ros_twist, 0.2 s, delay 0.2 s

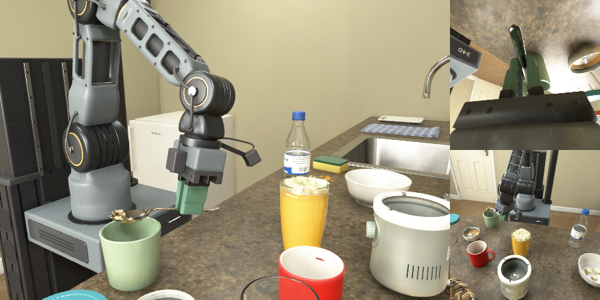R 395 -73 103, -9 -20 -98, 90 -44 1, 10. Camera 761 -513 336, -54 81 -24, 83 55 -1

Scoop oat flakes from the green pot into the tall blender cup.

twist: {linear: {x: 0.038, y: 0.046, z: 0.080}, angular: {x: 0.00, y: 0.00, z: 0.00}}
gripper: {position: 0.000}
